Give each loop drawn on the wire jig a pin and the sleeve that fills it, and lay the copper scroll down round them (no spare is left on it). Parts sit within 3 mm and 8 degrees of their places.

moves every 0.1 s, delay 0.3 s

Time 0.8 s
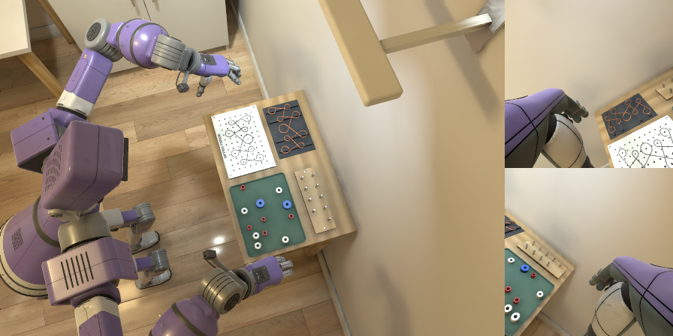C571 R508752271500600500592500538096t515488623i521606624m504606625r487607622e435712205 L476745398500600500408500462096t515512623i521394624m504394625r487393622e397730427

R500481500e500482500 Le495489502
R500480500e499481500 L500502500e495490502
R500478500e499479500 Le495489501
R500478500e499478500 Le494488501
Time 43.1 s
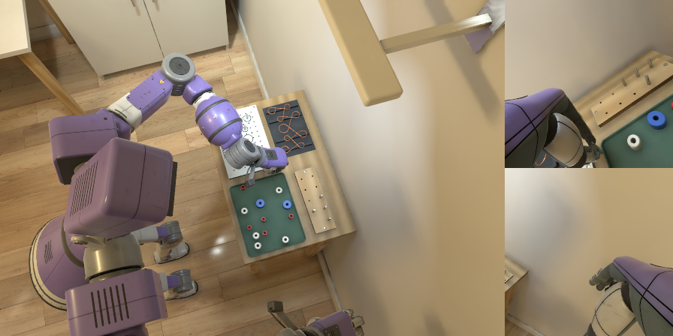C571 R540724242500600500596500528096t515488623i521606624m504606625r487607622e460683185 L514802358501600500404501471000t515464624i516446626m507456564r490459557e441739408

L457501530e448487516
L462504526t502490497i502510496r500499499
L471510519t501494498i501506498r500499500
L482516512t501495499i501505499m500501502r500500502
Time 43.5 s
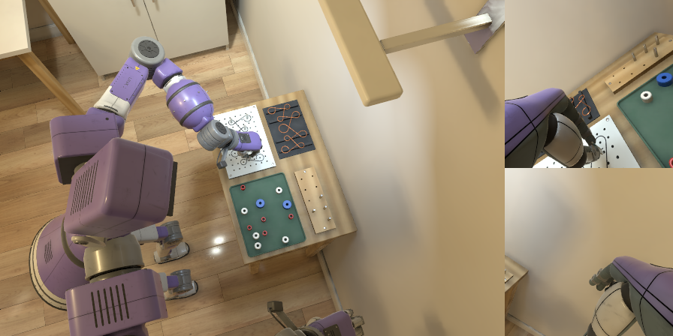C571 R540724242500600500596500528096t515488623i521606624m504606625r487607622e460683185 L494802371501600500404501471000t515464624i516446626m507455563r490458556e419734416

L492520506
L498520502i501506498m500501503r500501503
L500513500
L500504500
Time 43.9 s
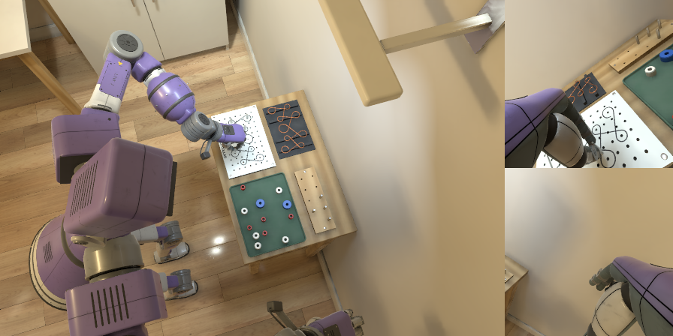C571 R540724242500600500596500528096t515488623i521606624m504606625r487607622e460683185 L485809377500600500404500471000t515464624i516445626m507456565r490457557e409734418

hold
Lt501494498i501506498
Lt501493498i501507498
L501501501
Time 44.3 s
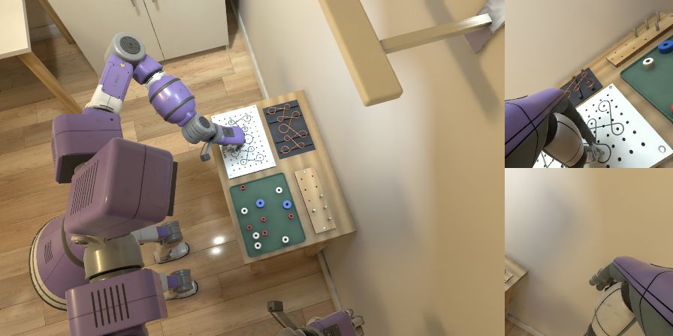C571 R540724242500600500596500528096t515488623i521606624m504606625r487607622e460683185 L485812377500600500404500471000t515464624i516445626m507456566r490458559e409735417

L501502501m500500499r500500499
L501504500i501508497
L500504500
L500503500t501493498r500500499
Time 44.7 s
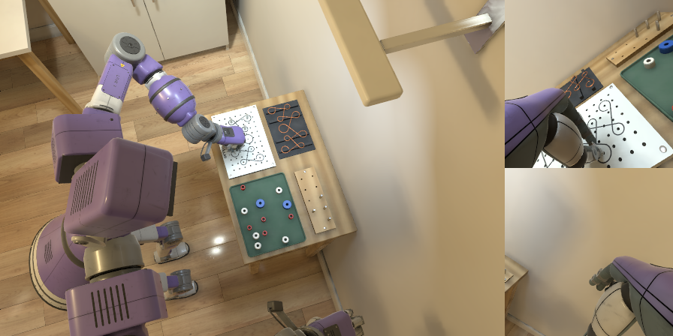C571 R540724242500600500596500528096t515488623i521606624m504606625r487607622e460683185 L485812377500600500404500471000t516464624i516445626m507456566r490458559e409735417

Lm500500499
Lt501492497
Lr500499499
Li502509497m500499499
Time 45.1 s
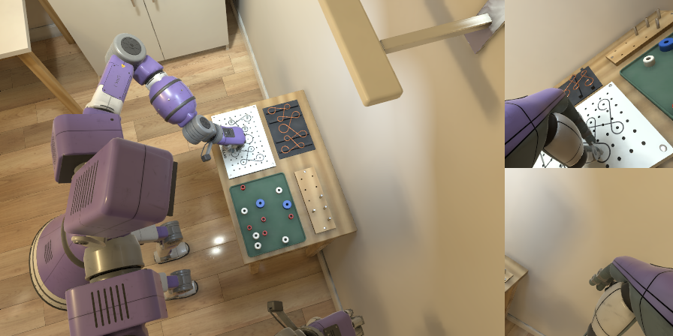C571 R540724242500600500596500528096t515488623i521606624m504606625r487607622e460683185 L485813377500600500404500471000t516464624i516446626m507456565r490458557e410736417

L500501500500500499500
L499503500500500498500t500492498m500499499r500500499
L499504500i501510497m500500499
L499503500500500499500t501491498
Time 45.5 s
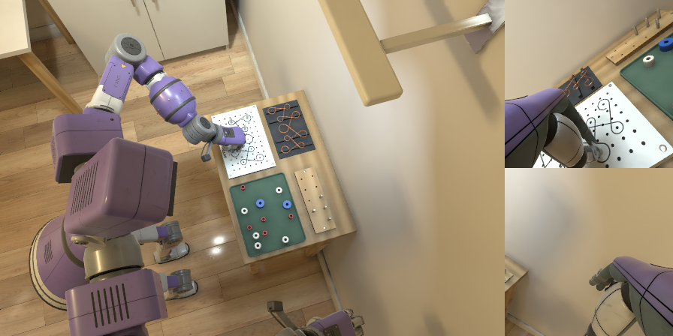C571 R540724242500600500596500528096t515488623i521606624m504606625r487607622e460683185 L485813377500600500404501471000t516464624i517445626m507455564r490457557e410736417

L500501500501500499500
Lt501490497
Li502510496
Li502511496
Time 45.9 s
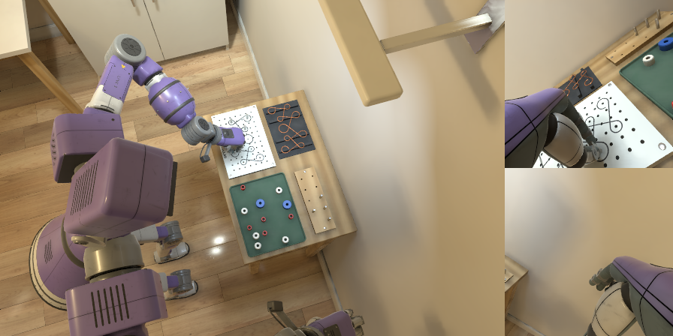C571 R540724242500600500596500528096t515488623i521606624m504606625r487607622e460683185 L485814377502600501404503471000t516464624i516446626m507455563r490457556e409736417

Lt501492498i501508497
L500501500t500497499i500503499
Lt500501500i500499500
L500501500t500501500i500499500
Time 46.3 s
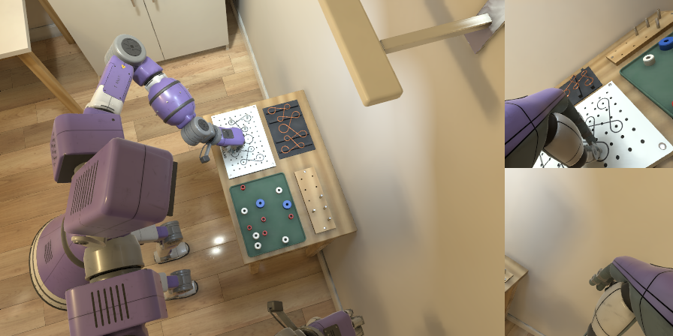C571 R540724242500600500596500528096t515488623i521606624m504606625r487607622e460683185 L485815377502600501404503471000t516464624i516446626m507455563r490457556e409736417

Lt500502500i500498500
Lt500502500i499498500
L500499500t500506500i499493500m500500502r500501502
L500491500t500506500i499492500m500499504r500501505
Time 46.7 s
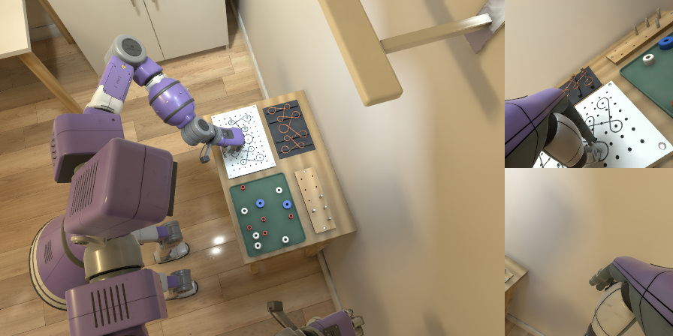C571 R540724242500600500596500528096t515488623i521606624m504606625r487607622e460683185 L485815377503600501404503471001t516466625i516444626m507455563r490457556e409737417

L503482498t500503500m500501506r500501505
L516480491i500497500m499501503r500501506
L530485484m499502505r500501505e532502496
L540492478r500501504
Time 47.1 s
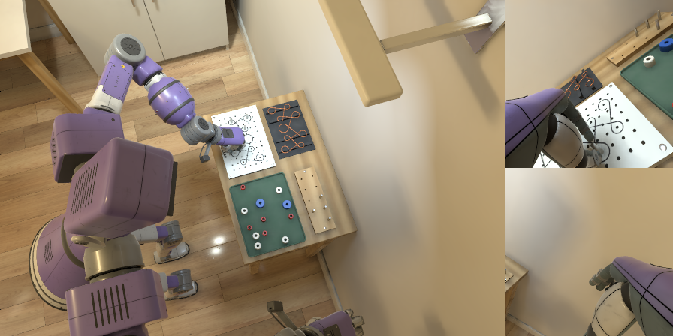C571 R540724242500600500596500528096t515488623i521606624m504606625r487607622e460683185 L486811377503600501404503471011t515471624i515436626m507455567r490458560e409735417

L544497475m500501504
L546500473499500501500m500500502
L546500474i500501499m500500502r500500501
L546499474e546506477
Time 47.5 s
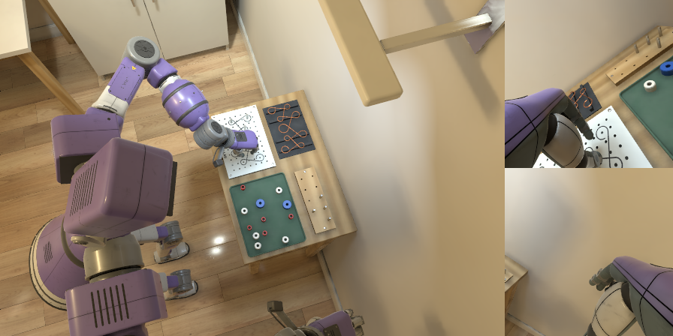C571 R540724242500600500596500528096t515488623i521606624m504606625r487607622e460683185 L501807369502600501404503471009t516471624i516435626m506457572r490460565e426738414

L546499475e544503474
L546500475e542504471
L546500474500500500500e539504469
L545501474
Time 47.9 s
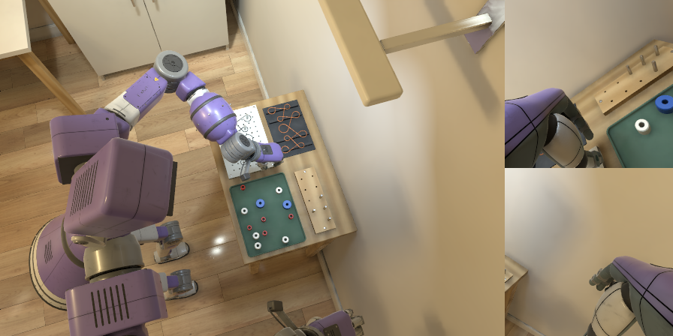C571 R540724242500600500596500528096t515488623i521606624m504606625r487607622e460683185 L523807357501600500404501471009t516471625i516436625m506457574r490460566e445741405

L545499475
L545499475500500500500
L545500475
L538504479
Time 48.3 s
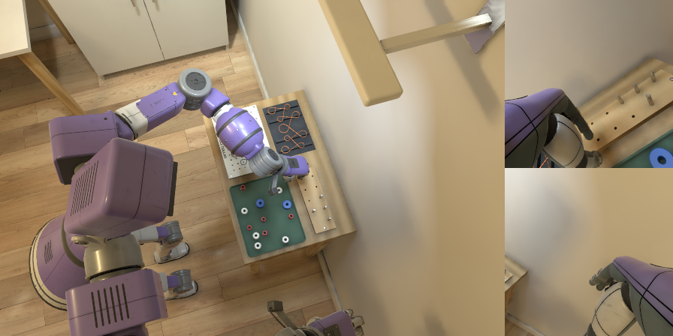C571 R540724242500600500596500528096t515488623i521606624m504606625r487607622e460683185 L542807346500600500404500471009t516471625i516436625m506457574r490460566e461743390

L531509483
L518515490e511504476
L507518497
L501513501
